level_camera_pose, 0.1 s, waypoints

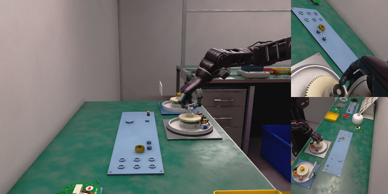R 158 254 824, 0 100 0, -97 0 -23, 10, tips 14 23 90, 15 55 91, 5 37 57, -8 34 51, -18 34 46. Base. Camera 332, 0 24 97, 100 1 0
R540563456500600500403500477010t500500500i500500500m500500500r500500500l500500500 B500500500

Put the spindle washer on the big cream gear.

R539564456500600500403500477000t500502499i501497499
